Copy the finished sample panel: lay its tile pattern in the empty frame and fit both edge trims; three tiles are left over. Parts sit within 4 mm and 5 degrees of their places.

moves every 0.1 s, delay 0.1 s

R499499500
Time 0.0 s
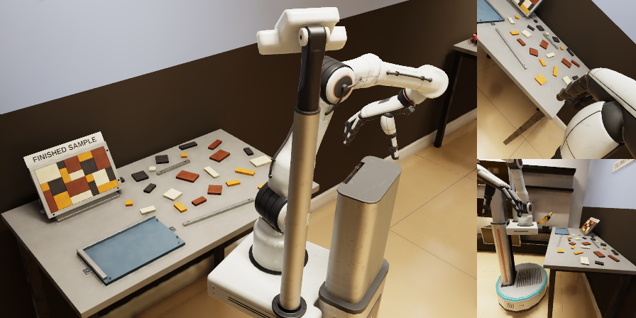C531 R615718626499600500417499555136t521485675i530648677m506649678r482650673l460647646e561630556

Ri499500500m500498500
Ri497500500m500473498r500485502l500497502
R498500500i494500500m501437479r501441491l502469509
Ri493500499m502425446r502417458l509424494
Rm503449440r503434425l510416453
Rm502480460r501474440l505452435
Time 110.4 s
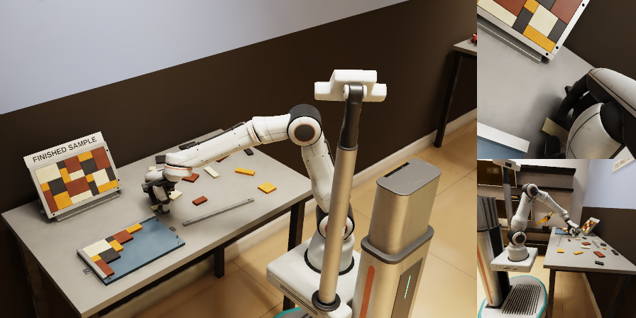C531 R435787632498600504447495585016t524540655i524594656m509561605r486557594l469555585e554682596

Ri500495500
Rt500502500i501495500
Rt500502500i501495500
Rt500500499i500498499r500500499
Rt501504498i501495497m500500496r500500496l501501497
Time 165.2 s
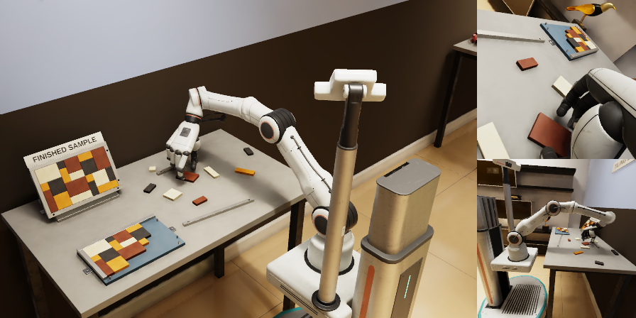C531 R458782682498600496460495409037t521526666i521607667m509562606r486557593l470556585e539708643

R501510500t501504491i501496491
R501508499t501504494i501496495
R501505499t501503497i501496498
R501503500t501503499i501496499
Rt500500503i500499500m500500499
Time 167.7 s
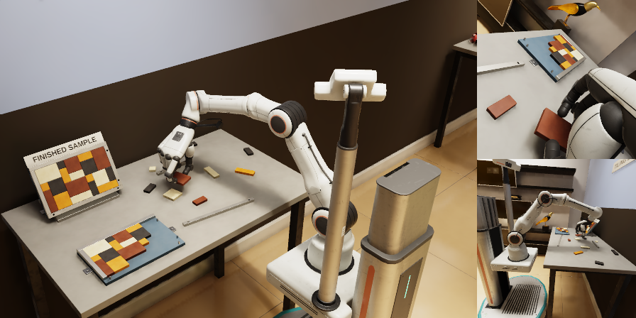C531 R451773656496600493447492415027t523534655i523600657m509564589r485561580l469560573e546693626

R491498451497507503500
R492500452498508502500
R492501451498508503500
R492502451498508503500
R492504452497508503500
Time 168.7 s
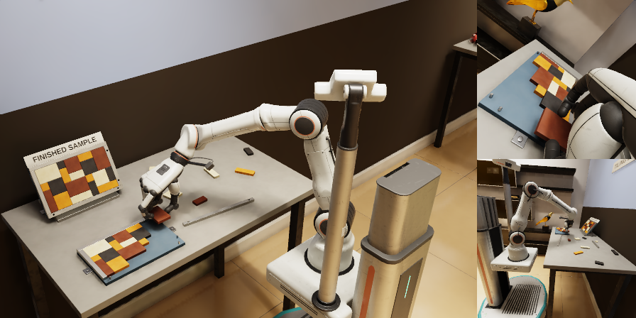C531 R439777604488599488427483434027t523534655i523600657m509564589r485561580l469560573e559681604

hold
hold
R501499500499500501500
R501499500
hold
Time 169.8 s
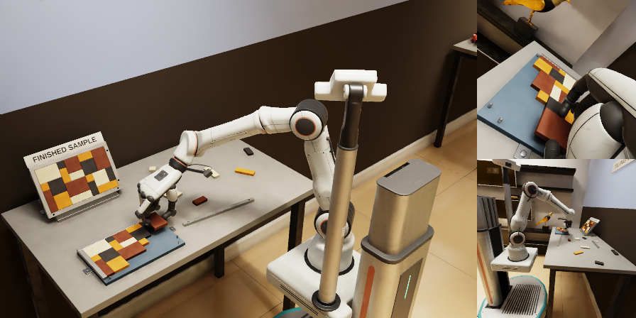C531 R437779600486598487426481436027t523534655i523600657m509564589r485561580l469560573e558682603

R499506499
R499504500
R497501502
R496500502t500507498i501492497
R497499501t500502499i500497499
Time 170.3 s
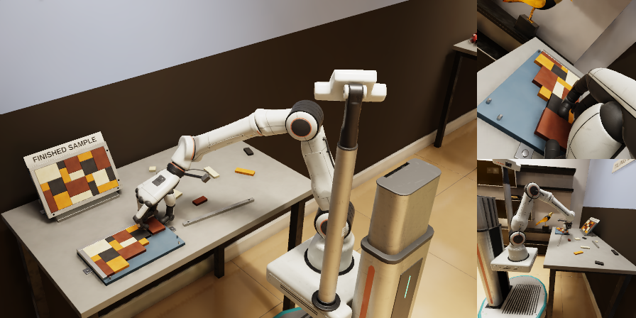C531 R435783600486598487426481436027t523534655i523600657m509564589r485561580l469560573e555683604

R498498501t500499500i500501500
R499496501i500502500
R500495500t499498500i499503501
Rt498495505i498505506m500499504r500499502l500499502
Rt497496505i499503505m500499508r500500505l501497507
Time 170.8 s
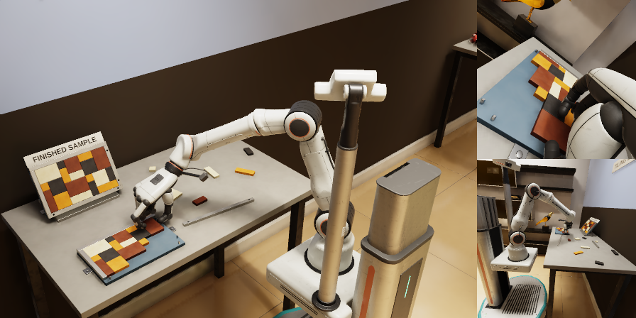C531 R434782600486598487426481436029t523532655i523601657m509564589r485561580l469560573e554683604

Rm500499508r500499506l501498504
Rm500500508r500499504l502497505
R502498500t500501501m500499507r501496506l501498504
R502492501t501500500m500499506r500498507l501498504
R503484504t502503495i501497495m500499504r500499506l500500504
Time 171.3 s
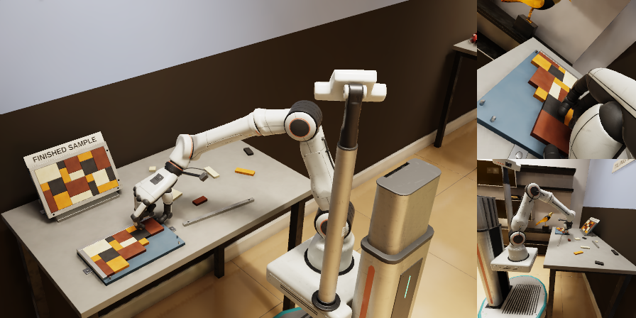C531 R434782600486598487426481436033t521529660i522604662m509563601r486558588l470555580e555683604

R508478513501500500500t503509494i502492494
R512476524501501499500t500501500i500499500
R517483535t500502500i500498500m500500498r500500498l501501499
R521491544501501498500t500500499i500498499m499500500r500500501l501500501
R522496547502501498500t501502497m500500501r500500501
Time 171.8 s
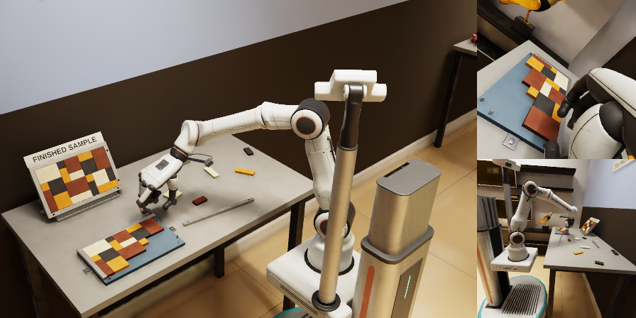C531 R438773608486598488425482436026t523533657i523600659m509562605r486557593l469555584e560681605

R522496547502502497500t501502499i500498499l500500501
R522497547t501504499i501496499
R522498547502501498500m500500499r500500499
R522499546502501497500t501506498i501494498m500500496r500500496l501501497
R522500546502502497500t500499500i499500500m499500500r500499500l501500500
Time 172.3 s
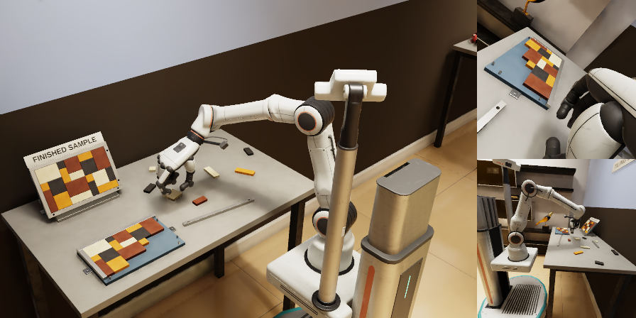C531 R451770636488599491423485438019t524538654i524595656m509562605r486557594l469555585e563681609

R521502547502502497500t500502499i500497499m499500500r500500499l501500500
R522504547502501497500t500499501i500502501m500500502r500500502l500500502
R522507547502501497500l500500501
R521510545501501497500
R521512545501501497500
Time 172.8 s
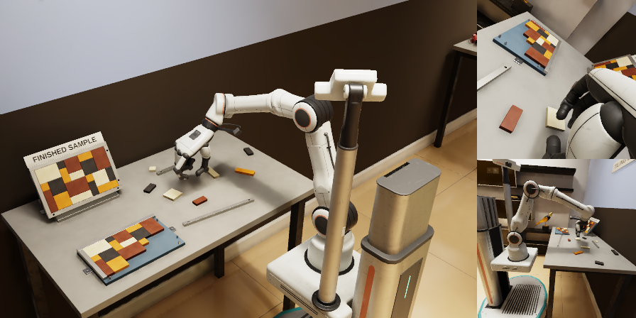C531 R464772661491599494421489440017t524539654i525594656m509561605r486557594l470556585e563683617

R521514545502502498500
R520515543502502498500
R520515540502501498500
R516513532502501498500
R511509522
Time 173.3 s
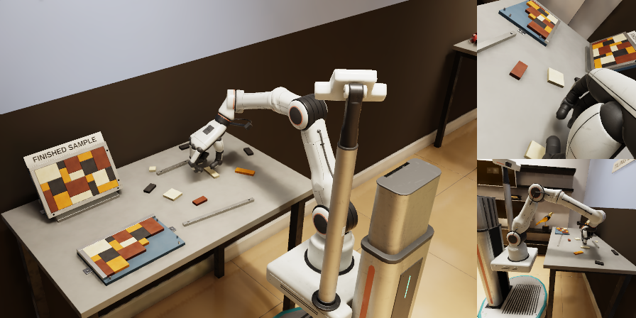C531 R476780685494600496419493442017t524539655i524594656m509561605r486557594l470555585e561688630

R505504511
hold
R501499500
hold
R501500499
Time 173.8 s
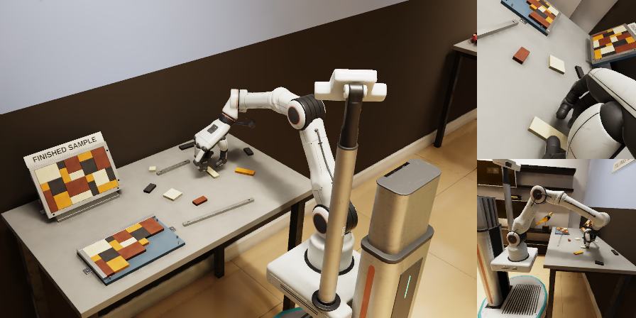C531 R479782691496600497419494442017t524539655i524594656m509561605r486557594l470555585e560690633

R503504498
R504508497
R503509498
R502508499t500503500i500497500
R501506499t500505500i500495500
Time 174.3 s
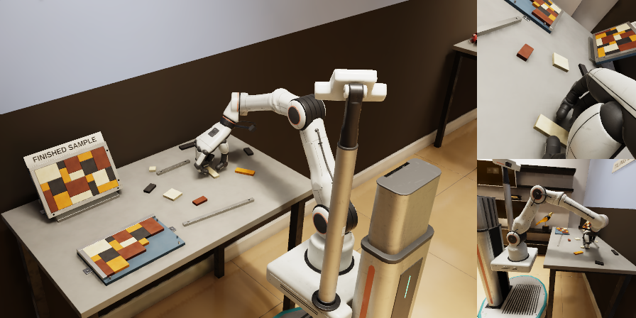C531 R480786690496600497419495442017t524539655i524594656m509561605r486557594l470555585e560690633

R501503499i500495500
Ri500495500
Rt500502500i500495500
R500499500i500495500
Rt500499499i500498499
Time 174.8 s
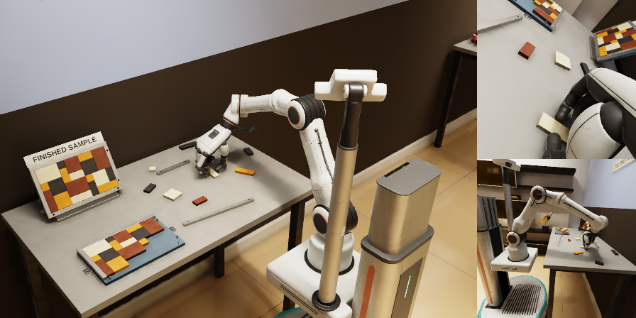C531 R480787690496600497418495442009t524544655i525588657m509561605r486557594l470555585e560690633

Rt501503498i501495497m500500498r500500497l500500498
Rt501508497i502492496m500500495r500500496l501500496
Rt501509497i502492496r500500496l501501496
Rt501511496i501491496m500500495r500500496l501501496
Ri501490496m500500496r500500496l501501496
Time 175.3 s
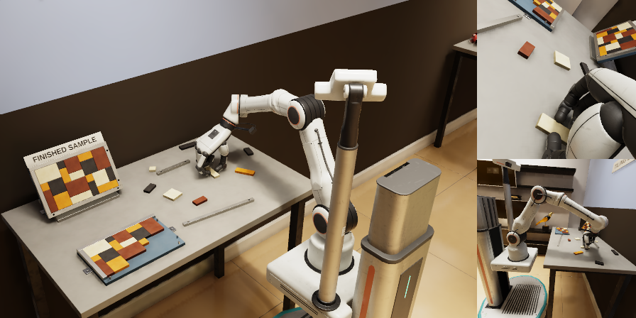C531 R480787690496600497418495442007t525545654i526586656m509561600r486557589l470556581e560690633

Rm500500496r500501496
Rm500500496r500501496l500501497
Rm500500496r500501496l500501497
Rm500500496r499501496l500501497
R501495500m500501497l500501497
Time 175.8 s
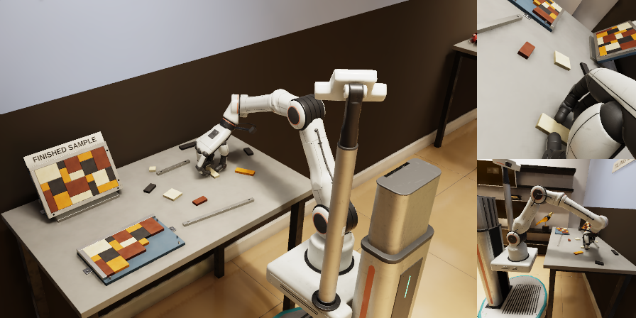C531 R480787690496600497419495442007t524545654i525585656m509562593r486558583l470558575e560690633

R501489498500501500500m500501497r499502498l500501498
R499478493500503500500
R496471485500505501500m500502499r500502499l500501499
R491478470500509501500
R487488455499513501500
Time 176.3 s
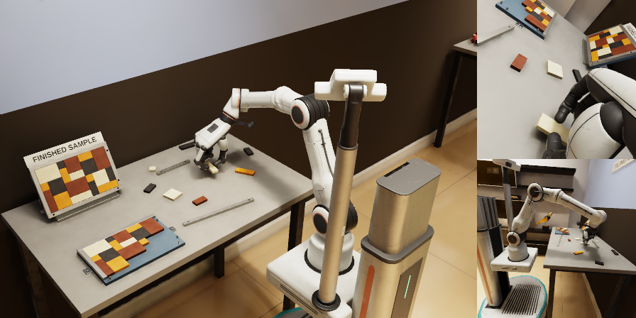C531 R478778686495600497415494448008t524545654i525585656m509564589r486560580l469559572e562687629

R485493449499515502500
R485494448499516503500
R485495448500516503500
R485495449500516503500
R485495449500516504500
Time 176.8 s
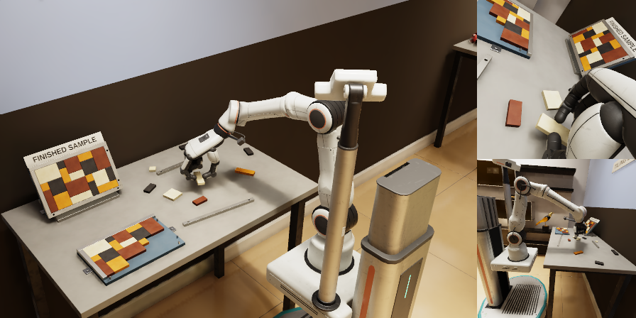C531 R468775658492600498404492475009t524545654i525585656m509564589r486561580l469560572e573679607

R486496450500516504500
R487497453500515503500
R488498457500513503500
R489499462500511503500
R492499471500509503500
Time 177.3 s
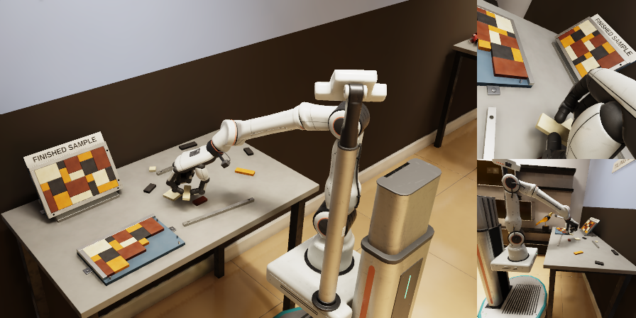C531 R459774633488599501401488503009t524545654i525585656m509564589r486561580l469560572e586677594

R493499476500507502500
R494499477500507502500
R494498478500507502500
R494499479499506501500
R494500480499506501500
